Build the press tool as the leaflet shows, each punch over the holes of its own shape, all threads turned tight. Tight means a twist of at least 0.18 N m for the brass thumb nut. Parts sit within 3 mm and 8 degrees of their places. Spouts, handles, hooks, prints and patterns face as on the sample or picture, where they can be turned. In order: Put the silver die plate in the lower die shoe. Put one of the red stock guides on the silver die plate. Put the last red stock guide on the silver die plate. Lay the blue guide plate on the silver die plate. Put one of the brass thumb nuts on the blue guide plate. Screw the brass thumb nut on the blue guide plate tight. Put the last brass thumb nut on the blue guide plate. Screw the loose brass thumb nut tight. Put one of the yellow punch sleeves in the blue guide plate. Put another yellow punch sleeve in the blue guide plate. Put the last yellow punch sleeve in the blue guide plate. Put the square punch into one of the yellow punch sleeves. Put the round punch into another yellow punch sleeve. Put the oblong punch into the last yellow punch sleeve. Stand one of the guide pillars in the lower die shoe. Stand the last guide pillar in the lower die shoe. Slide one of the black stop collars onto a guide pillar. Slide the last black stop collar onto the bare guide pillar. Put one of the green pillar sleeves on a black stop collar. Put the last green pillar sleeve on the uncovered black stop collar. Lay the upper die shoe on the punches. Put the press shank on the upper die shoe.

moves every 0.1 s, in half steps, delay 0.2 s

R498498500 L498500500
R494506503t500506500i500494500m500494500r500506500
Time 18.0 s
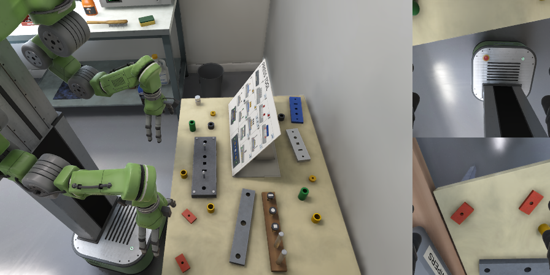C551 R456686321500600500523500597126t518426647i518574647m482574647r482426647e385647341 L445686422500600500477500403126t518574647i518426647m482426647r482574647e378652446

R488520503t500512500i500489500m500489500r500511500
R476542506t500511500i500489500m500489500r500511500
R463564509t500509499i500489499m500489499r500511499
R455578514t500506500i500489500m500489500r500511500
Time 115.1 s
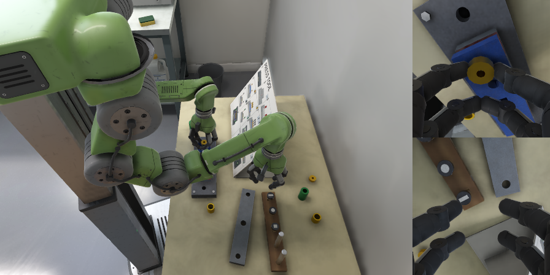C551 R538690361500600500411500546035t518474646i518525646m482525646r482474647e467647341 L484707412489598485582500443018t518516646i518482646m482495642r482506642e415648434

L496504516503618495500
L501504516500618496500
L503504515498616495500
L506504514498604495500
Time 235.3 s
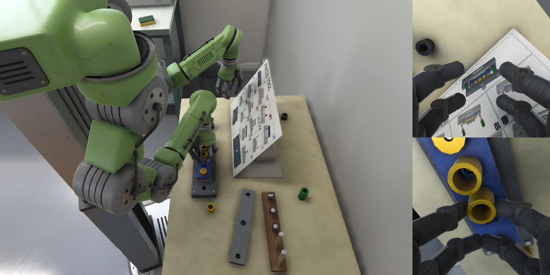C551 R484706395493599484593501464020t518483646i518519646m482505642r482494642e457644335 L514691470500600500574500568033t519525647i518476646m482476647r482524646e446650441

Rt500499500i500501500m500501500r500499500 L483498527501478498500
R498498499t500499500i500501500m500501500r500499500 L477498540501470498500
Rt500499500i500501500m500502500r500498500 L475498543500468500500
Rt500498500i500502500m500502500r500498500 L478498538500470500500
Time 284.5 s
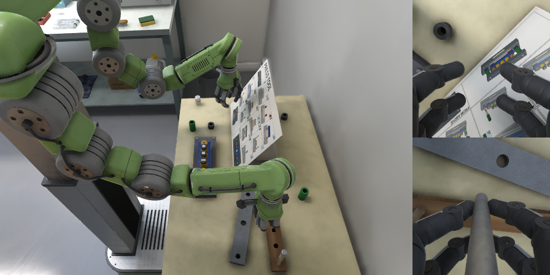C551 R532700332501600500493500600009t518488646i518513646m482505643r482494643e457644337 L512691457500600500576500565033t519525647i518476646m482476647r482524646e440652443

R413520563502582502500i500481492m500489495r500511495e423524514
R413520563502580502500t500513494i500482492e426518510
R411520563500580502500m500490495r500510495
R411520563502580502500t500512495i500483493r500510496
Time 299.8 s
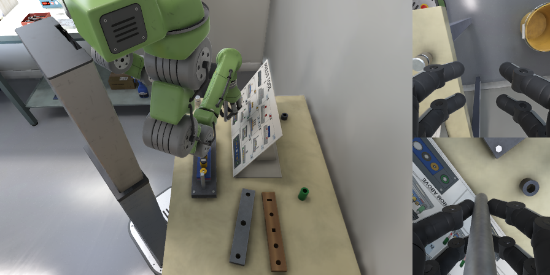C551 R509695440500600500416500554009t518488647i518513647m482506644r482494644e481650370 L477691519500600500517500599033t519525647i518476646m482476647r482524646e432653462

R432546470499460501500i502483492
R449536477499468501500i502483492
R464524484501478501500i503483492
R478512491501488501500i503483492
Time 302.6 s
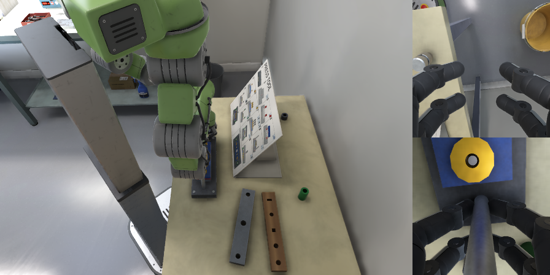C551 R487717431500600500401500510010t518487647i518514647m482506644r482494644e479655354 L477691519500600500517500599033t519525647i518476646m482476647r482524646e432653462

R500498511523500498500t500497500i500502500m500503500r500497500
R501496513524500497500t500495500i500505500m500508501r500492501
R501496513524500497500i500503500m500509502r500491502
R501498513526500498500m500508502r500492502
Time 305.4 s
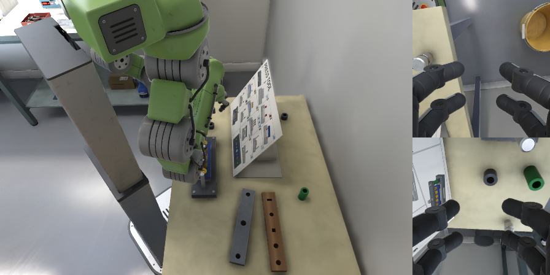C551 R499682443502594534400505492040t518472647i518528647m482528647r482472647e475650350 L477691519500600500517500599033t519525647i518476646m482476647r482524646e432653462

R601436530488452490500
R598432527488452490500
R594430525489452491500
R592430524489452491500
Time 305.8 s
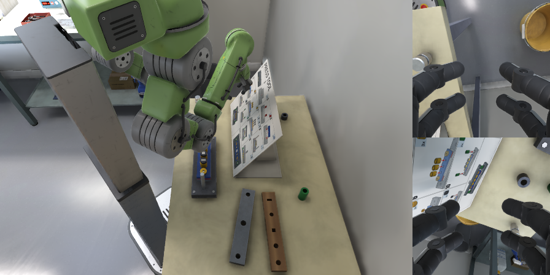C551 R521669449498597525410510457040t518472647i518528647m482528647r482472647e483642372 L478691519500600500517500599033t519525647i518476646m482476647r482524646e432653462

R594434525489452494500
R595444527490452495500
R601462530490450495500
R603482530490448495500
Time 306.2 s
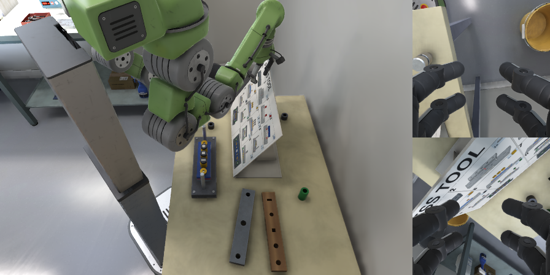C551 R544653456495599514435507424040t518472647i518528647m482528647r482472647e501620392 L477690519500600500517500599033t519525647i518476646m482476647r482524646e432653462

R602504529492448497500
R595528527493452498500
R576554520496460498500
R553576514499472499500
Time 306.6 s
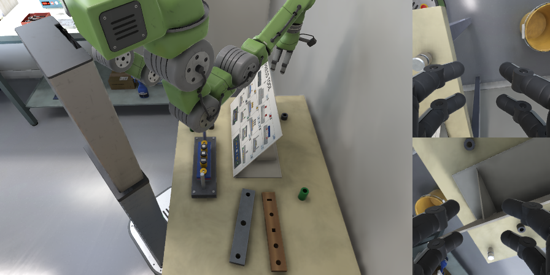C551 R566653462491600504468501405040t518472647i518528647m482528647r482472647e518608406 L478691519500600500517500599033t519525647i518476646m482476647r482524646e432653462

R525598507499484499500
R507614502
R499624499
R497626500
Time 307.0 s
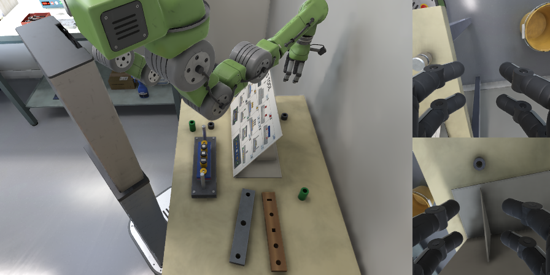C551 R574672464490600501481499402040t518472647i518528647m482528647r482472647e524615410 L478691519500600500517500599033t519525647i518476646m482476647r482524646e432653462

R497626500
R494624500
R496612498
R494596500
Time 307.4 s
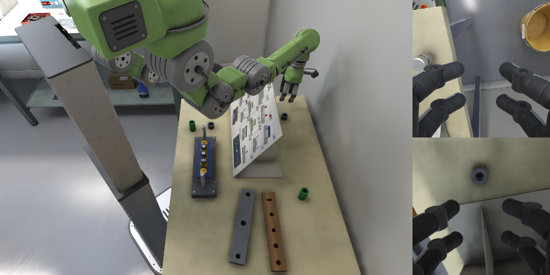C551 R574695464490600500481499402040t518472647i518528647m482528647r482472647e524623410 L477691519500600500517500599033t519525647i518476646m482476647r482524646e432653462

R494570500
R493544498
R494522497
hold
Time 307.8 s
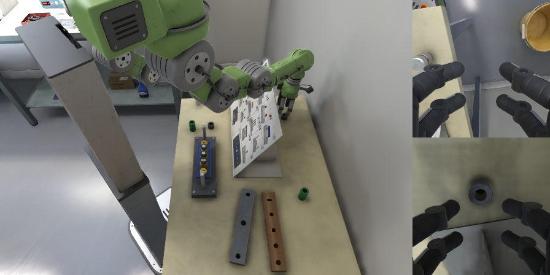C551 R574713464491600501481499402040t518472647i518528647m482528647r482472647e526628412 L478691519500600500517500599033t519525647i518476646m482476647r482524646e432653462

hold
hold
hold
R499506499e500514500
R499512499e501514501
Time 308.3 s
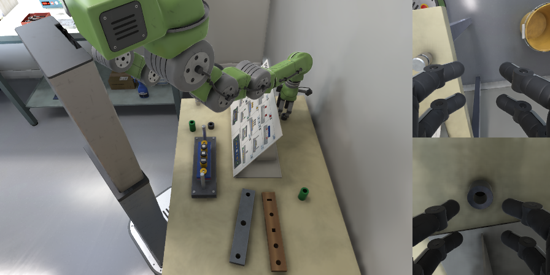C551 R574714464491600501481500402040t518472647i518528647m482528647r482472647e526629412 L477691519500600500517500599033t519525647i518476646m482476647r482524646e432653462

R496522498e505502506
R497528500e509490510
R497526497e508492509
R499514499501500499500
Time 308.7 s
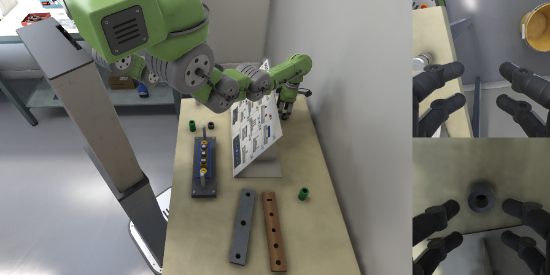C551 R574717464491600501481500402040t518472647i518528647m482528647r482472647e526631412 L478691519500600500517500599033t519525647i518476646m482476647r482524646e432654462

R499506499
hold
hold
hold
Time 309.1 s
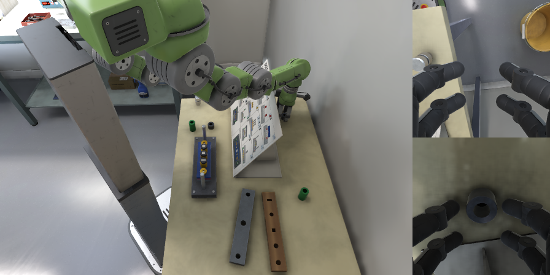C551 R574722464492600502481500402040t518472647i518528647m482528647r482472647e527631413 L478691519500600500517500599033t519525647i518476646m482476647r482524646e432654462

hold
hold
R497498497
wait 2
R497498497t500506500i500494500m500494500r500506500
Rt500512500i500488500m500489500r500511500
Rt500513500i500487500m500488500r500512500
R497498497t500512500i500487500m500488500r500512500
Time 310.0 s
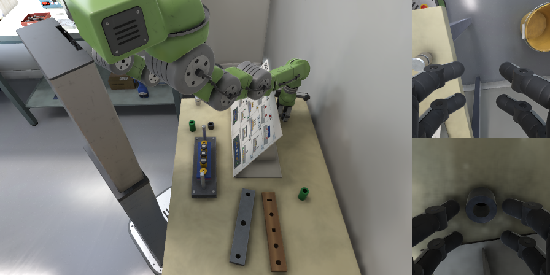C551 R573722464492600502481500402039t518473647i518527647m482527647r482473647e527631413 L478691519500600500517500599033t519525647i518476646m482476647r482524646e432654462

Rt500504498i500492497m500495498r500504498
Rt500511494i500481491m500487493r500512493
R499492496t500519490i500470485m500480488r500520488
R500480497t500521490i500470485m500480489r500520489
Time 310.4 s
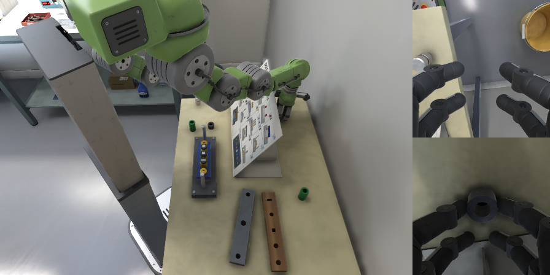C551 R573722464492600502481500402025t518480648i518521648m482514646r482486646e527631413 L477691519500600500517500599033t519525647i518476646m482476647r482524646e432654462

R499460499t500523490i500469486m500485493r500515493
R497442497m500486494
R497418497
R497400497
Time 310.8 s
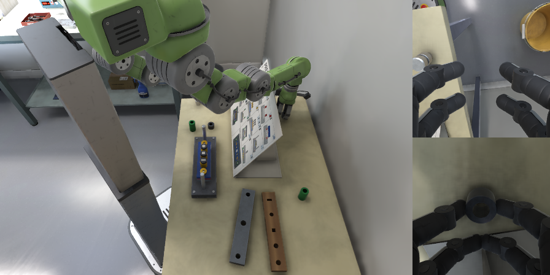C551 R573716464492600502481500402023t518481647i518520647m482505641r482494641e525631411 L478691519500600500517500599033t519525647i518476646m482476647r482524646e432654462

R499384499
R499376499
R499376499
R499376499
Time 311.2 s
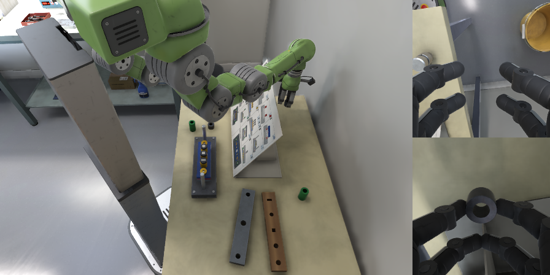C551 R573697464492600502481501402023t518481646i518520647m482505642r482494641e523628409 L477691519500600500517500599033t519525647i518476646m482476647r482524646e432654462

R499374499
R497374497
R493380495
R483392494500504500500
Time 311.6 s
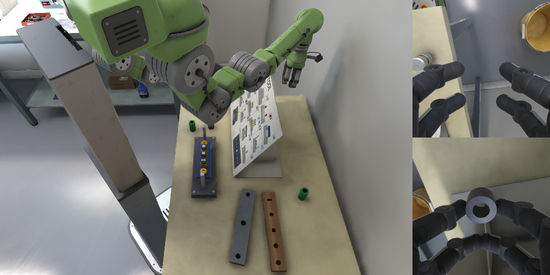C551 R573670464492600502481501402023t518481646i518520647m482505642r482494641e523617409 L478691519500600500517500599033t519525647i518476646m482476647r482524646e432654462

R462422486503514497500
R439452478504522496500
R416486468507530496500
R402510465509534495500
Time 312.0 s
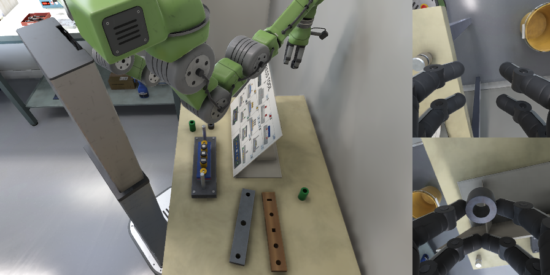C551 R569648463494600504476503403023t518481646i518520647m482505642r482494641e520606407 L478691519500600500517500599033t519525647i518476646m482476647r482524646e432654462

R391524461509538498500
R386528458507542502500
R384532460507542505500
R384532460504542507500
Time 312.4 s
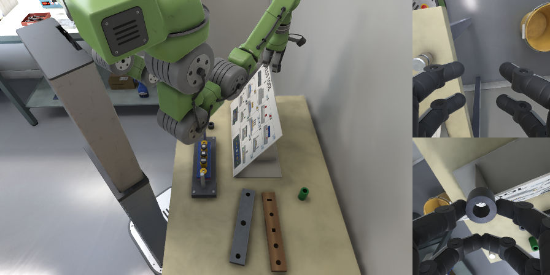C551 R550648456500599512453511412023t518481646i518520647m482505642r482494641e503617395 L477691519500600500517500599033t519525647i518476646m482476647r482524646e432654462

R384532460502542509500
R384532460501542510500
R384532460498542510500
R384532460494542511500
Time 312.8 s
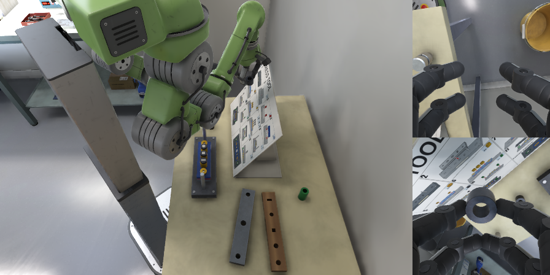C551 R525655448502599517428513432023t518481646i518520647m482505642r482494641e487629379 L477691519500600500517500599033t519525647i518476646m482476647r482524646e432654462

R386536461491540511500e478516444
R391540464490538509500e488508446
R411554468490532509500e496518457 Le500498500
R433572474491524508500
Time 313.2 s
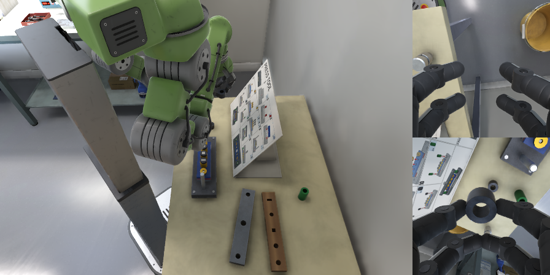C551 R500661440500599514410507457023t518481646i518520647m482505642r482494641e480636366 L477691519500600500517500599033t519525647i518476646m482476647r482524646e432654462

R458584484496514504500
R480584493497506503500
R492568497499502501500e499532487 Le500498500
R497546497
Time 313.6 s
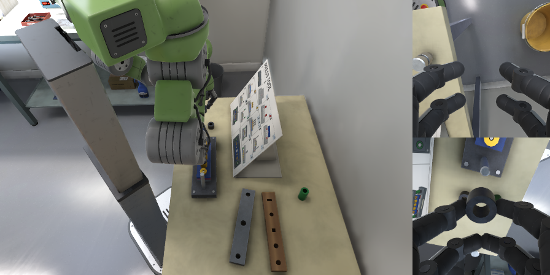C551 R485676434499600509403501474023t518481646i518520647m482505642r482494641e480644358 L477691519500600500517500599033t519525647i518476646m482476647r482524646e432654462

R499522496
hold
R499500499
hold
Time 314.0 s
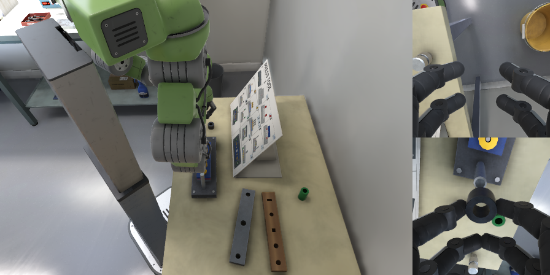C551 R484687434498600509403500475023t518481646i518520647m482505642r482494641e480649356 L478691519500600500517500599033t519525647i518476646m482476647r482524646e432653462

hold
R500500494
R502500487
R504504483
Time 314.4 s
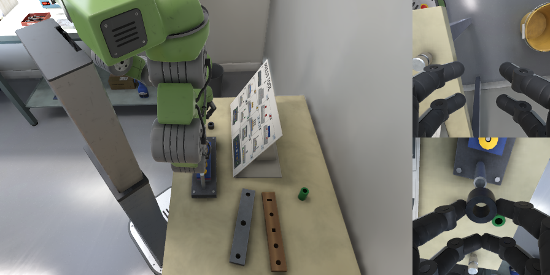C551 R484687434498600509403500475023t518481646i518520647m482505642r482494641e480649356 L478691519500600500517500599033t519525647i518476646m482476647r482524646e432653462

R504506483
R502510487
R502512493
R500512497
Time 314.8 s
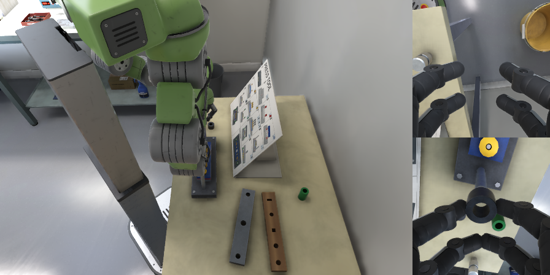C551 R485688431498600509403500475023t518481646i518520647m482505642r482494641e479649353 L477691519500600500517500599033t519525647i518476646m482476647r482524646e432653462

R499512499
R499510499
R499506499
hold
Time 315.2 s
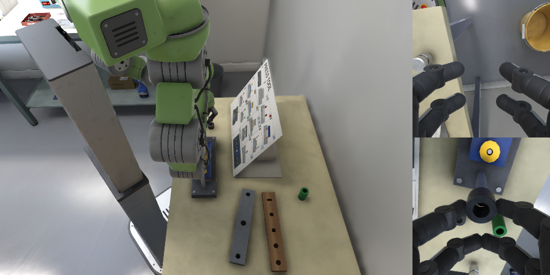C551 R485691431498600509403500475023t518481646i518520647m482505642r482494641e479650352 L478691519500600500517500599033t519525647i518476646m482476647r482524646e432653462

hold
R499506499
R499516499
R499530496
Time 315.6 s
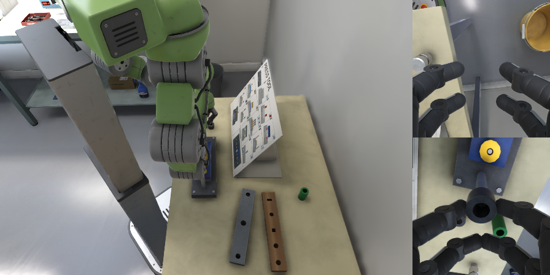C551 R485692431498600509403500475023t518481646i518520647m482505642r482494641e479651352 L478691519500600500517500599033t519525647i518476646m482476647r482524646e432653462

R500544497
R499554499
R499560499
R499558499500500500500
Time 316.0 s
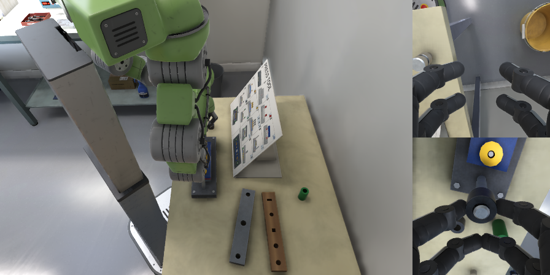C551 R486698431498600508403500475023t518481646i518520647m482505642r482494641e479653351 L478691519500600500517500599033t519525647i518476646m482476647r482524646e432653462

R499552499
R497540497
R500528497
R500516497
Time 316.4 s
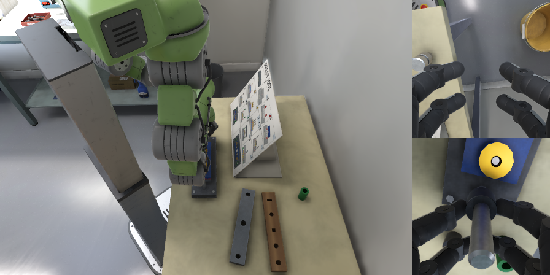C551 R485711431498600508403500475023t518481646i518520647m482505642r482494641e479655350 L478691519500600500517500599033t519525647i518476646m482476647r482524646e432653462

R499508499
hold
hold
R499498499t500517494i500476490m500489495r500511495
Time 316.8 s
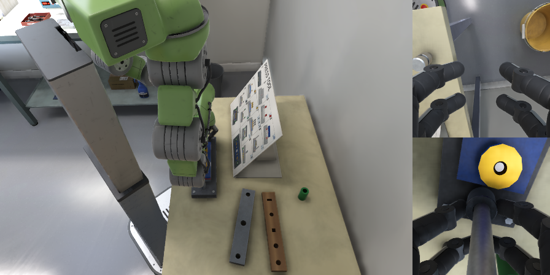C551 R485716431498600508403500475023t518481646i518520647m482505642r482494641e478656349 L477691519500600500517500599033t519525647i518476646m482476647r482524646e432653462

R499496499t500506498i500491497m500496498r500504498
Rt500499500i500501500m500501500r500499500
Rt500499500m500501500r500499500
Rt500498500i500501500m500502500r500498500
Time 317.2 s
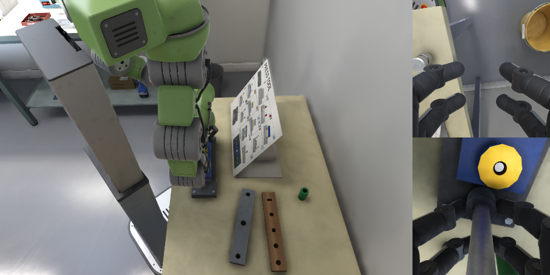C551 R485715431498600508403500475025t518480647i518521647m482506642r482493642e478656349 L478691519500600500517500599033t519525647i518476646m482476647r482524646e432653462

Rt500498500i500502500m500502500r500498500
Rt500495499i500505499m500508501r500492501
Rt500494500i500506500m500514503r500487503
R499492499t500497500i500503500m500515504r500486504
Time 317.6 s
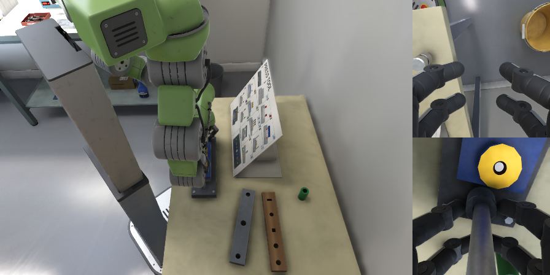C551 R485715431498600508403500475030t518477647i518523647m482508642r482491642e478656349 L478691519500600500517500599033t519525647i518476646m482476647r482524646e432653462

R499482499m500511503r500489503
R499462499i500499500m500507502r500493502
R500442497
R499420496
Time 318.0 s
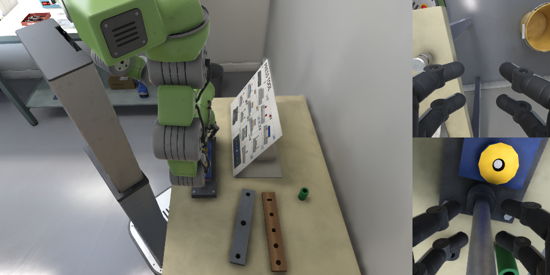C551 R485711431498600508403500475037t518473647i518527647m482524646r482476646e479655349 L478691519500600500517500599033t519525647i518476646m482476647r482524646e432653462

R497402497
R497388500m500501500r500499500
R499380499
R499376499
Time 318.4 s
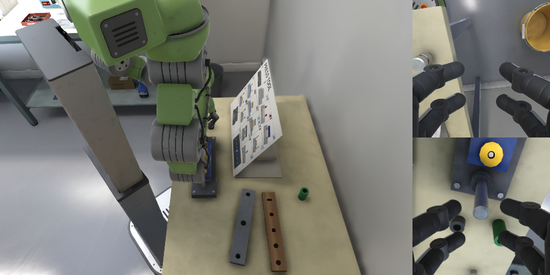C551 R485691431498600509403500475037t518473647i518526647m482526647r482475646e479651352 L478691519500600500517500599033t519525647i518476646m482476647r482524646e432653462

R500378500
R508384503501504499500
R521394505504508496500
R545414510512516492500
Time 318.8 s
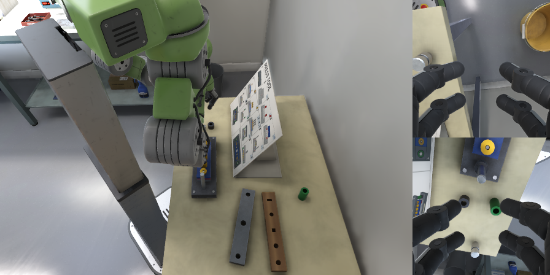C551 R486667431498600509403500476037t518473647i518526647m482526647r482474646e479640356 L478691519500600500517500599033t519525647i518476646m482476647r482524646e432653462

R569434516520524490500
R590454521526530487500
R605466526530534486500
R609472527533536489500
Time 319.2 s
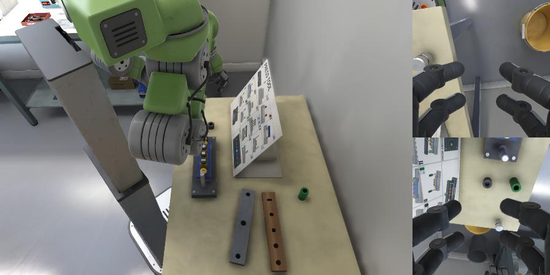C551 R498650434506598520401508490037t518473647i518526647m482526647r482474646e478630359 L477691519500600500517500599033t519525647i518476646m482476647r482524646e432653462

R611474526534538490500e511542536 Le500498500
R612480519531540493500
R614486509527540497500e523524531 Le500498500
R614494494520544501500
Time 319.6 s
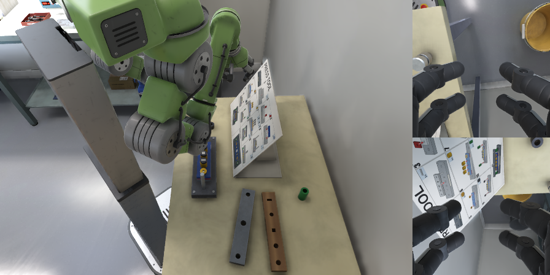C551 R522644441521590539403514520037t518473647i518526647m482526647r482474646e480639367 L478691519500600500517500599033t519525647i518476646m482476647r482524646e432653462

R614504479515548505500
R616512472510552507500
R615516468507554510500
R607516459505552512500
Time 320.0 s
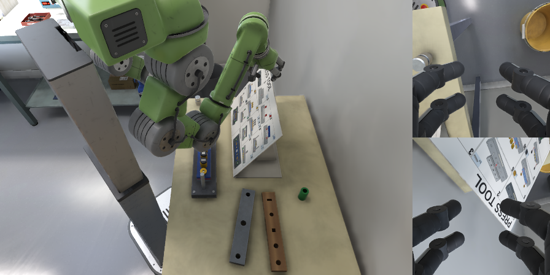C551 R548643439532585542415506552037t518473647i518526647m482526647r482474646e486644374 L477691519500600500517500599033t519525647i518476646m482476647r482524646e432653462

R594516446504548513500
R570518428501544516500
R545516410498540521500
R522516393493536528500e509464481
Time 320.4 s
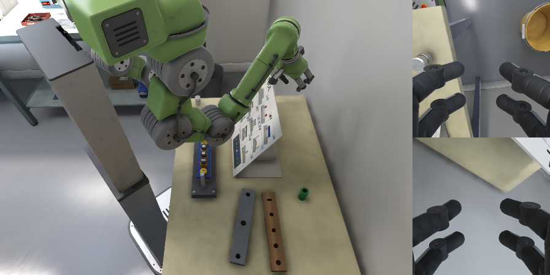C551 R570647429537587531440497580037t518473647i518526647m482526647r482474646e497644379 L478691519500600500517500599033t519525647i518476646m482476647r482524646e432653462

R508516381489532532500e498446474 Le504506504
R502516378486530532500
R501518380486530532500
R502520384485530530500
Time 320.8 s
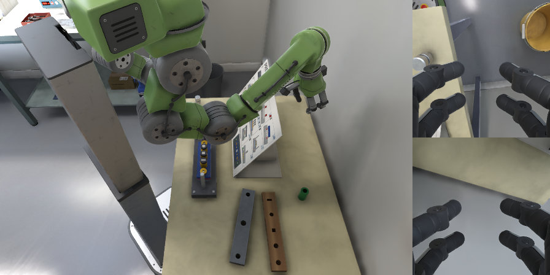C551 R575651405524595518464491593037t518473647i518526647m482526647r482474646e499636375 L478691519500600500517500599033t519525647i518476646m482476647r482524646e432653462

R501528391483530526500
R500548411486524521500
R500568435489516515500
R499592463491508508500
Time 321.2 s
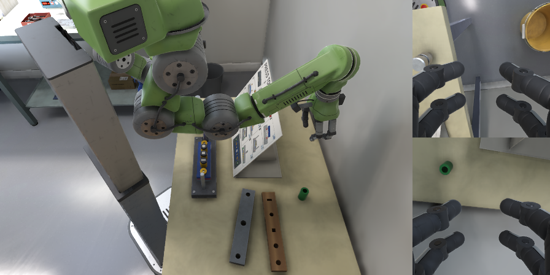C551 R575656380506600505487496599037t518473647i518526647m482526647r482474646e501626371 L478691519500600500517500599033t519525647i518476646m482476647r482524646e432654462

R498606486494504503500e489556500
R497606497e483546499
R497592500
R497566500
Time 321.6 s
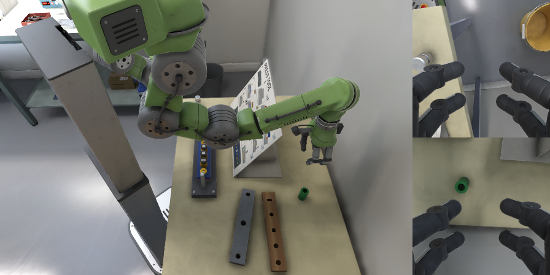C551 R575680373499600500493500600037t518473647i518526647m482526647r482474646e501637369 L478691519500600500517500599033t519525647i518476646m482476647r482524646e432654462

R497540500
R499518501
R499504501
hold
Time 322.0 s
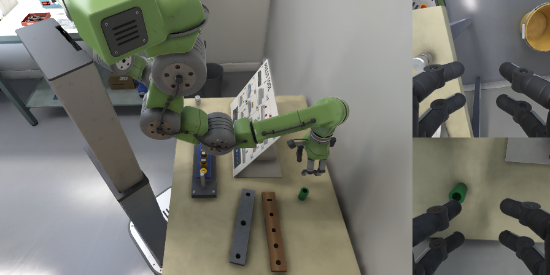C551 R575690373500600500493500600037t518473647i518526647m482526647r482474646e499642369 L478690519500600500517500599033t519525647i518476646m482476647r482524646e432654462

hold
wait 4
B496501496
B486502484
R496498498 B472505467
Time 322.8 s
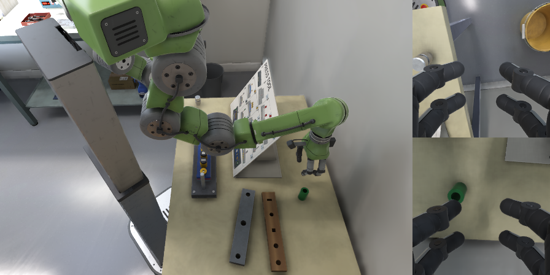C551 R575690373500600500493500600037t518473647i518526647m482526647r482474646e499642369 L478691519500600500517500599033t519525647i518476646m482476647r482524646e432654462

B459509451
B450511441
B445512436
B445512436
